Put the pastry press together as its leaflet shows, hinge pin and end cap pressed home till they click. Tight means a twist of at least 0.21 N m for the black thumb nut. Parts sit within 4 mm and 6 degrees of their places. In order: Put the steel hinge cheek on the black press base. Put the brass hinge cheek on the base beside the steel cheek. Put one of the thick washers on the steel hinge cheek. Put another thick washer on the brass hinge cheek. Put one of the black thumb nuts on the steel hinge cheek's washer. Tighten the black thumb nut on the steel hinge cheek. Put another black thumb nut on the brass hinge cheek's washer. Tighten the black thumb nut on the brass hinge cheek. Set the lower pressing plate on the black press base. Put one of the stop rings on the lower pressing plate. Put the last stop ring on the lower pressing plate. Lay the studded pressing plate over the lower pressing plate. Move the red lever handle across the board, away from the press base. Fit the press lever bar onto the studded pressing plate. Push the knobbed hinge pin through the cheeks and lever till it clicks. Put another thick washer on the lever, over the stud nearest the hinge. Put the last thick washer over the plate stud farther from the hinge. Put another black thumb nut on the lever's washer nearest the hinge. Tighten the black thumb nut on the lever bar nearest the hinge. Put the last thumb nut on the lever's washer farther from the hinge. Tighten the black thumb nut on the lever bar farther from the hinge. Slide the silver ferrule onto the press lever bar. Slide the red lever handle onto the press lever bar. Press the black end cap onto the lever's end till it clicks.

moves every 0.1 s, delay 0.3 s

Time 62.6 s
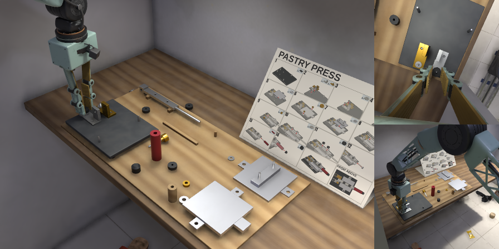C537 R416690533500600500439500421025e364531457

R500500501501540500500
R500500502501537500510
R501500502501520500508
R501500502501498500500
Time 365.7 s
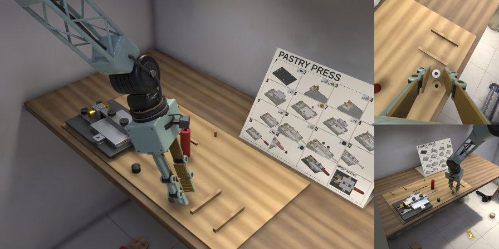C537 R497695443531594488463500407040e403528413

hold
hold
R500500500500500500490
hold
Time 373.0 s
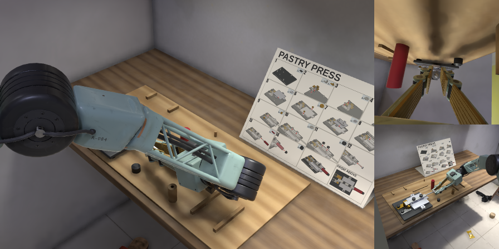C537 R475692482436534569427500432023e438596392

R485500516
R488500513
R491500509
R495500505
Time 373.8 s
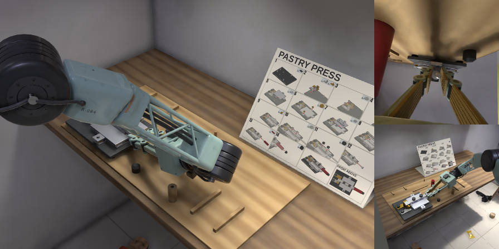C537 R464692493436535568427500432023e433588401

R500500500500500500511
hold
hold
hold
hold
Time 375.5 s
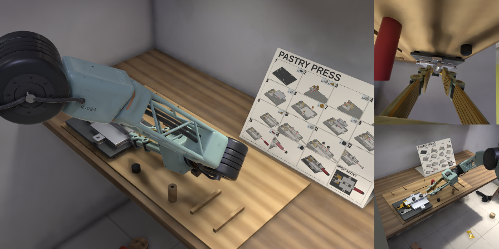C537 R467687490436535569427500432035e434584399

R504484502493501483500
R506493501491501480500
R506498502490500479500
R506499502489500479500
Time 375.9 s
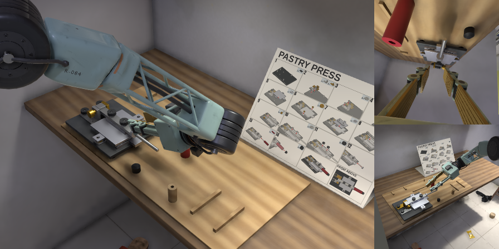C537 R468675491440543568426505433044e429565398

R506500503488500479500
R506499502487500479500
R506500502487499479500
R505500502487499479500
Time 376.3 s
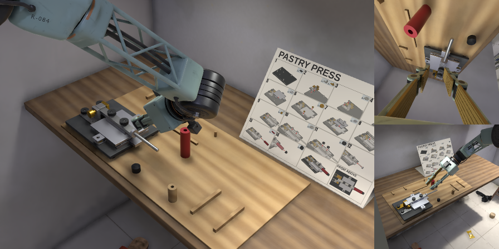C537 R470672492459566562429519432044e419544401

R505500502486499479500
R505499502485499479500
R506500503485499480500
R506500503485499481500
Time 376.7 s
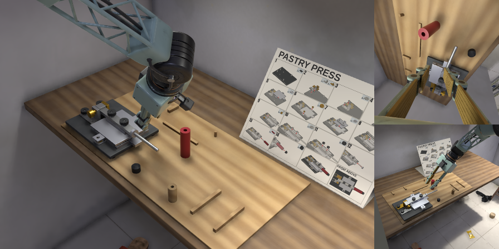C537 R473673492480584550437528428044e407529406

R506499503485498482500
R504500502486498483500
R504500502487499485500
R504500502487500486500
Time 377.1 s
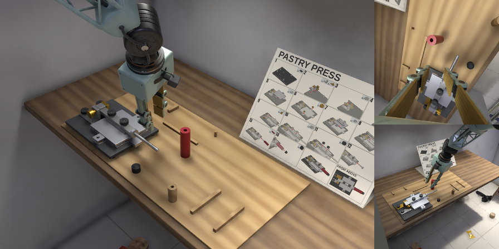C537 R475673493504594533447530421044e395519414

R505501502487500486500
R504501502486499487500
R504500503486499487500
R505500503485499486500
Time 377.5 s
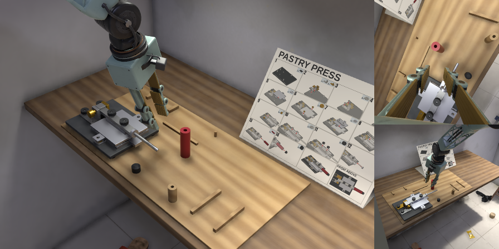C537 R477672494523596517455526414044e387516422

R506500502484499485500
R506500502483500484500
R506500502483500485500
R505500502485500487500
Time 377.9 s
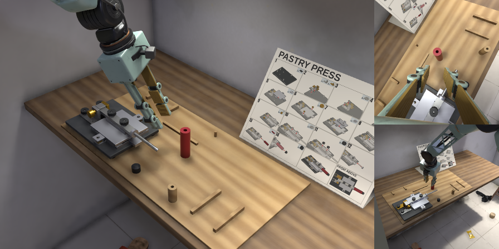C537 R479672494537593503461519410044e380518432

R504500501489501490500
R502500501493501493500
hold
hold
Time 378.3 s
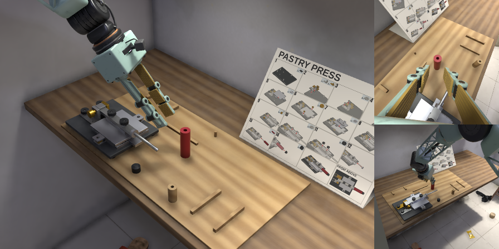C537 R481672495554583485466505406044e375525443

hold
R502503500
R504505499
R507510497
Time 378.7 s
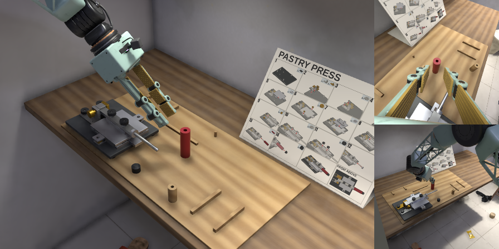C537 R482672495560577478465500406044e374528447

R510513496
R512515496
R513516496
R513516495
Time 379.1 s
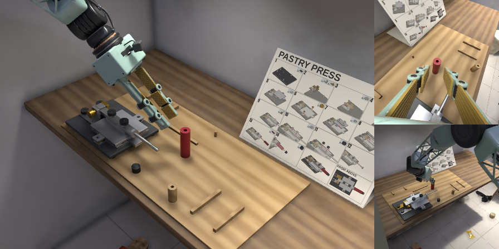C537 R484674495560577477465500406044e376530447

R513516496
R512514496500499499500
R511514496
R508511497
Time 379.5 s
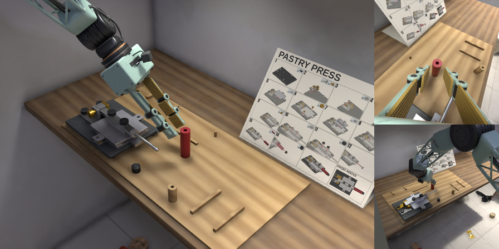C537 R489681493560577477465500406044e380536448

R505505498
R502502499
hold
hold
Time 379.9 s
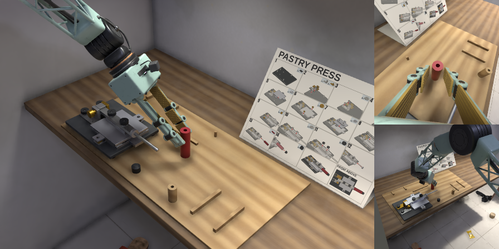C537 R494687492560576477465500406044e384541448

R500500500500500500460
R500500500500500500460
R500500500500500500460
R500500500500500500460
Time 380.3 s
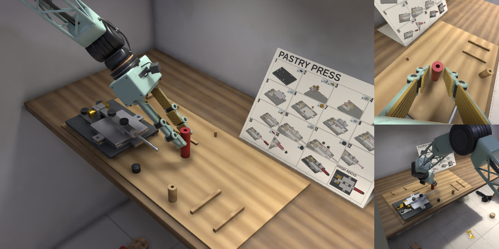C537 R494687491561576478465500406044e384542448

R500500500500500500470
hold
hold
hold
